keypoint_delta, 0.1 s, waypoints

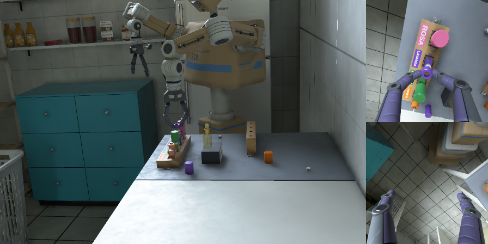R -245 311 2098, 0 100 0, 58 0 -82, 126, tips 0 -74 146, 0 74 147. L -58 466 1630, 0 100 0, 98 0 17, 18, tips 0 17 146, 0 -17 146. Base. Camera 581, -2 27 96, 100 7 0

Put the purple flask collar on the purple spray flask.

R500500500500500499500500499t500500500i500500500 L500500499488500497515500502t500487495i500518493 B500500499
